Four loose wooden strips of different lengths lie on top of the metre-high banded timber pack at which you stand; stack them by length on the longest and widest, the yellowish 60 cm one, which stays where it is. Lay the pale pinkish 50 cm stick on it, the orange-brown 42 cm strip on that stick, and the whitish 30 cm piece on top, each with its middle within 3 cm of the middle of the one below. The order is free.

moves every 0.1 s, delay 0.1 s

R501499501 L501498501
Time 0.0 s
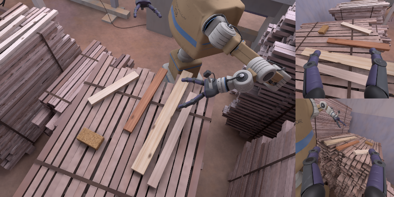C559 R498672493523507403405482476126t500426646i500574647e498677615 L536673363414550512519510598126t500575646i500426647e636667379

R501498501 L501499501
R501496501
R501494501e501497500 Le502497502
R501491501e502495499 Le502495504
R501489502e502492499 Le503494505
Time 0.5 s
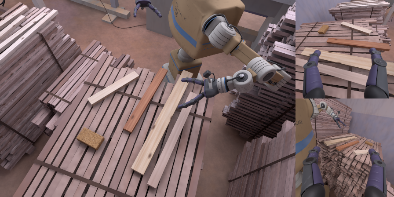C559 R498671493523507403405482476126t500426646i500574647e498676615 L535673363414550512519510598126t500575646i500426647e636667379

R501487501e501490500 Le503493505
R501485501e500488499 Le503491505
R501482501e501486499 Le503490506
R501481501e501484499 Le503489506
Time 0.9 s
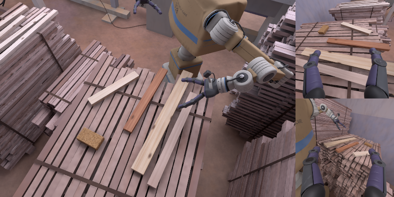C559 R498666493523507403405482476126t500426646i500574647e498672614 L535673363414550512519510598126t500575646i500426647e637663381

R501480501e501482500 L501499501e503488507
R501479501e501481500 Le503487507
R501478501e501481500 Le503486507
R501477501e501481500 Le503486507
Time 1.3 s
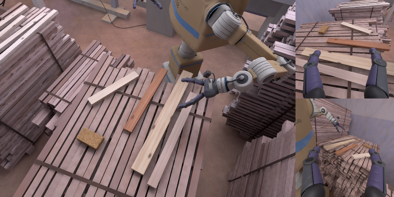C559 R498657493523507403405482476126t500426646i500574647e499664614 L535674363414550512519510598126t500575646i500426647e638658384

R501477502e501480500 Le502486506
R501477502e500480500 Le502486506
R501478501e500482499 Le501487505
R501478501e500482499 L501498502e501486505
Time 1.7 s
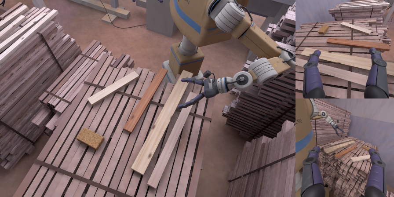C559 R498648493523507403405482476126t500426646i500574647e499655614 L536674363414550512519510598126t500575646i500426647e639652386

R501479501e501482499 Le501486505
R501481501e501483499 Le500487504
R501483501e501485499 Le500488503
R501485501e500487500 L501498501e500490503
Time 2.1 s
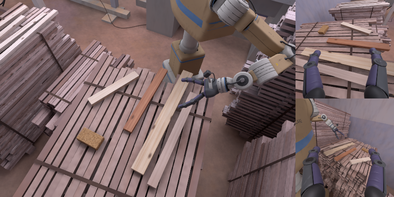C559 R498639493523507403405482476126t500426646i500574647e499648613 L536674364414550512519510598126t500575646i500426647e639646388

R501486501e500489500 Le500492502
R501488501e501491500 Le500493502
R501490501e501494500
R501493502
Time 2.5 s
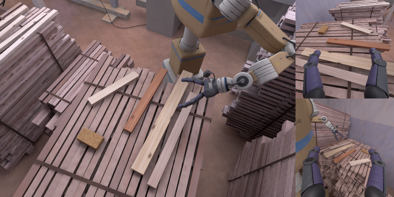C559 R498634493523507403405482476126t500426646i500574647e499643613 L535674363414550512519510598126t500575646i500426647e639643389

hold
hold
hold
L500501498494502499500t500492500i500508500
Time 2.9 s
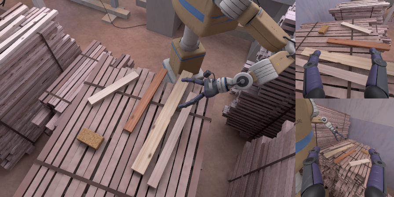C559 R498632493523507403405482476126t500426646i500574647e499642613 L536674363414550512519510598126t500575646i500426647e639642389

L499505494487504496500t500488500i500512500
L497510489477508493500t500489500i500511500
L496514485470512490500t500492500i500511500
L496516483467515487500t500494500i500511500e488485478
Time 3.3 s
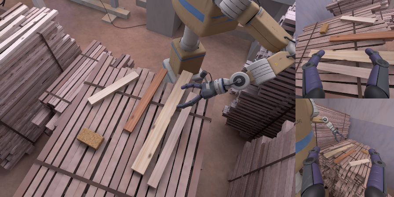C559 R498632493523507403405482476126t500426646i500574647e499642613 L534678360419558506530532590107t500562646i500438647e638639386

L496516484467516485500t500495500i500511500e485485477
R501499501 L496514485468517485500t500494500i500511500e483485477
L497513486470519484500t500493500i500504500
L498512485472520482500t500493500i500504500
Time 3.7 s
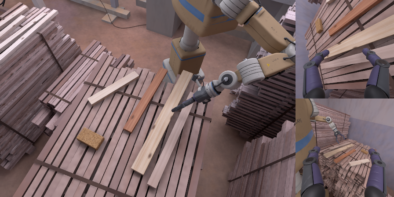C559 R498632493523507403405482476126t500426646i500574647e499642613 L533686352433574493559559556087t500555646i500451647e632633376

L499512486473521481500t500492500i500503500
L499511486474522480500t500497500i500512499
L499510487476522479500t500500499i500502500
L500508488479523478500t500499500
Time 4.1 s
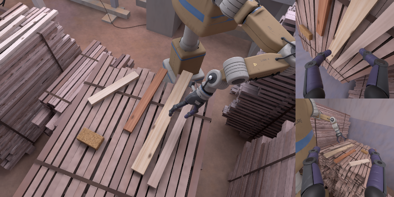C559 R498632493523507403405482476126t500426646i500574647e499642613 L532692345452585480586550509072t500547646i500458647e621623365

L500507489480524476500t500498500
L501506489482523476500
L501505491486521479500
L501502495490516484500
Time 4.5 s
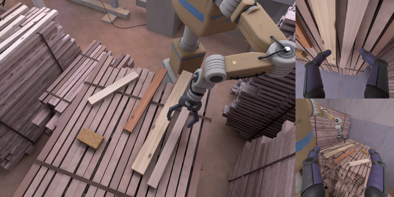C559 R498632493523507403405482476126t500426646i500574647e499642613 L533696339473591468593516467074t500546646i500456647e604615357

L502500497494510489500
L502499499497504494500
hold
hold
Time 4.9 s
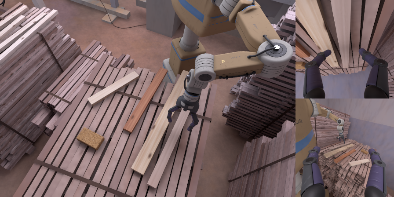C559 R498632493523507403405482476126t500426646i500574647e499641613 L533696337482591464589500454074t500546646i500455647e595612355

hold
hold
L501498502
L501497503
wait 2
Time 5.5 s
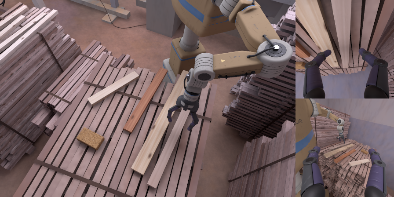C559 R498632493523507403405482476126t500426646i500574647e499641613 L533696338482591464589500454074t500546646i500455647e595612355

hold
L499509496t500490500i500510500
L497521492t500488500i500511500
L496527490t500497500i500505500
L495527489t500487498i500520496
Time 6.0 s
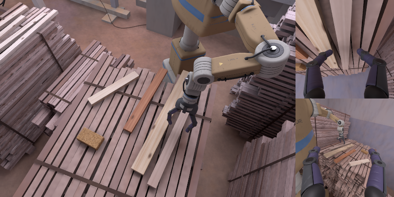C559 R498632493523507403405482476126t500426646i500574647e499641613 L532701336482591464589499455059t500538646i500462647e593613355

L497521492t500494499i500508499
L498512496t500484497i500520495
L501505499t500504501i500493502
Li500490502
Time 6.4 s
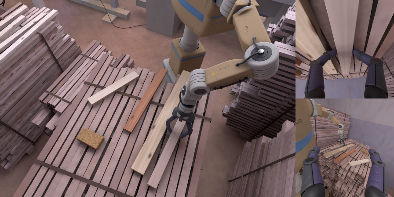C559 R498632493523507403405482476126t500426646i500574647e499641613 L530710332482591464589499455037t500528645i500474645e588614355

Lt500508501i500489502
Lt500503500i500495500
Lt500493500i500507500
Lt500488500i500512500
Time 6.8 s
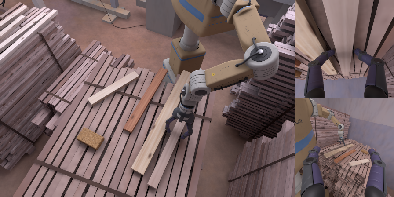C559 R498632493523507403405482476126t500426646i500574647e499641613 L530711332482591464589500454053t500535646i500465647e588614355

Lt500489500i500513500
Lt500496499i500507498
Lt500486495i500522492
Lt500475489i500536483
Lt500472487i500539480
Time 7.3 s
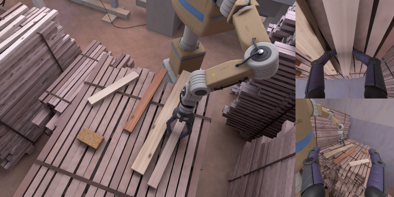C559 R498632493523507403405482476126t500426646i500574647e499641613 L530711332482591464589500454035t500526646i500474647e588614355

L500493501t500470487i500542479
L500487502t500470487i500543478
L500477504i500544477
L499468508
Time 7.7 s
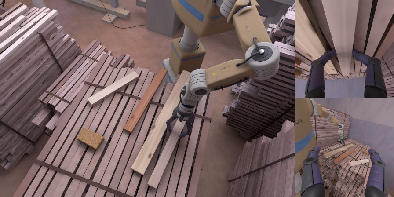C559 R498632492523507403405482476126t500426646i500574647e499641613 L530709332482591464589500454033t500524645i500474646e589614355

L495466517
L491470527500500500500i500543478
L488478536
L487489540
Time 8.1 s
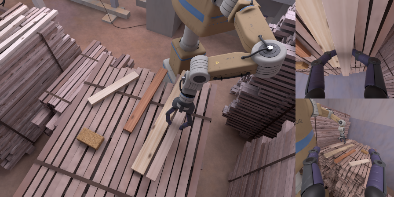C559 R498632493523507403405482476126t500426646i500574647e500641613 L528697338481591464589500454033t500524645i500474646e590611355

L487500539
L489506535
L493508525
L497507514
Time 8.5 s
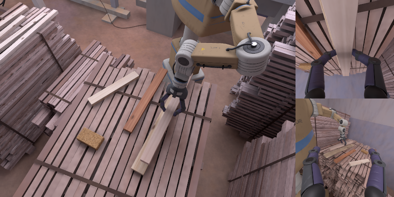C559 R498632493523507403405482476126t500426646i500574647e499641613 L523696354481591464589500454033t500524645i500474646e577610355

L500504506
hold
hold
hold
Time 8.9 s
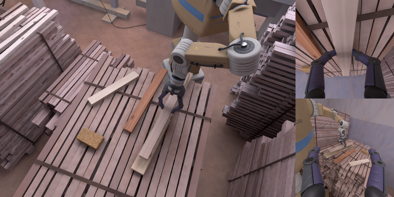C559 R498632493523507403405482476126t500426646i500574647e500641613 L522699357482591464589500454033t500524645i500474646e573610355

R501499501
hold
L500501501
L500507501
L500511501
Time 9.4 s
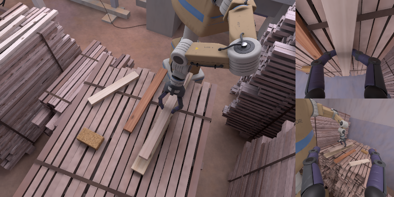C559 R498632493523507403405482476126t500426646i500574647e499641613 L521699357482591464589500454033t500524645i500474646e573610355

L501513501
L501510501
L501506501
L501502501
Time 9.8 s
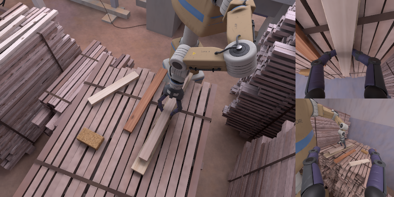C559 R498632493523507403405482476126t500426646i500574647e499641613 L521705357482591464589500454033t500524645i500474646e571613356

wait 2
Lt500478492i500534486
Lt500492498i500512497
L501497501t500501500i500499500
L501495502t500503500i500497500
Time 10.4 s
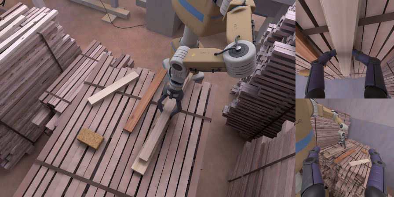C559 R498632493523507403405482476126t500426646i500574647e499641613 L521706357481591464589500454035t500525646i500474647e571613356

L502490503t500504500i500496500
L502484507t500517500i500484500
L499473515t500529500i500474500e488484503
L493465523t500529500i500472500e475473507
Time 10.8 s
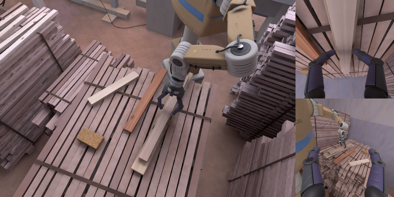C559 R498632493523507403405482476126t500426646i500574647e499642613 L521701359481591464589500454057t500537646i500463647e571612356

L484470532e459467514
L476479539500500499500e444467525
L471490542e441474532
L470499542e445489534
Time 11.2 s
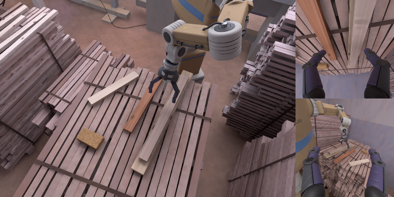C559 R498632493523507403405482476126t500426646i500574647e499642613 L513690373481591464589500454103t500561646i500440647e556599362

L472509538e454502531
L477516531501500500500e463510528
L487516518
L495513507501500500500
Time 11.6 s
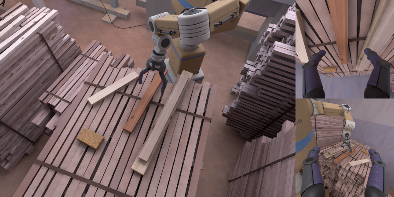C559 R498632493523507403405482476126t500426646i500574647e500641613 L501695388482592464589500454104t500561646i500440647e535598375

L499507502
hold
hold
hold
hold
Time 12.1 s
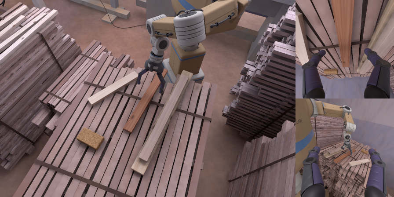C559 R498632493523507403405482476126t500426646i500574647e500641613 L500698389482592465589500454104t500561646i500440647e532601377

hold
L502499498
hold
hold
hold
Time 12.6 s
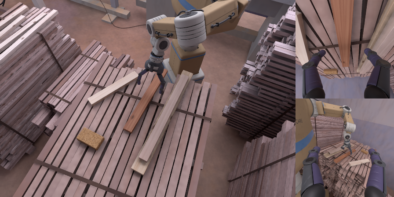C559 R498632493523507403405482476126t500426646i500574647e500641613 L500698389482592465589500454104t500561646i500440647e533601377

L500510496t500486500i500511500
L498521492
L496526489i500511500
L496527489i500511500
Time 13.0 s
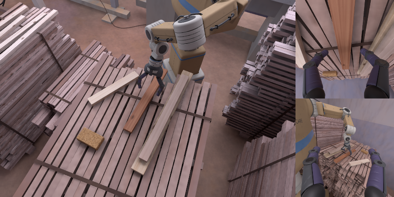C559 R498632493523507403405482476126t500426646i500574647e500641613 L499704386482592465589500454083t500549646i500449647e533605376

L497520492t500498500i500511500
L499511495t500497500i500511500
L501504497t500493500i500512500
Lt500492500i500512500
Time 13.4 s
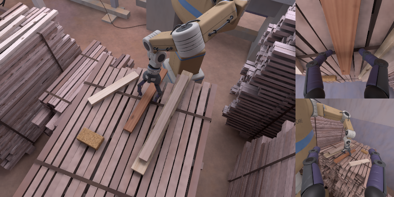C559 R498632493523507403405482476126t500426646i500574647e500641613 L498712383482592465589500454067t500545646i500461647e533611376

Lt500489500i500512500
L501499501t500488500i500506500
Lt500488500i500500499
Lt500499499i500506498
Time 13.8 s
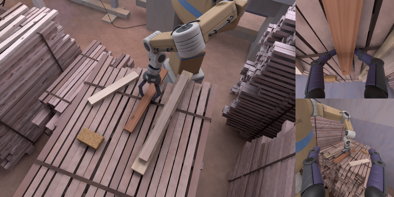C559 R498632493523507403405482476126t500426646i500574647e500641613 L498713383482592465589500454043t500532646i500472647e533612375

Lt500490497i500523493
Lt500479492i500540483
L501498500t500471489i500543478
L501494500t500470488i500540479
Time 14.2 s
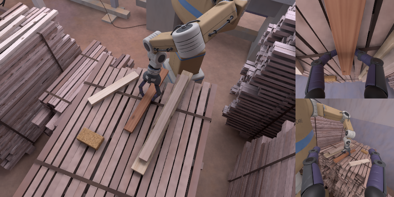C559 R498632493523507403405482476126t500426646i500574647e500641613 L498713383482592465589500454038t500531646i500476646e533612375

L502487500t500468487i500542478
L503477499
L504468497t500469488
L509464491
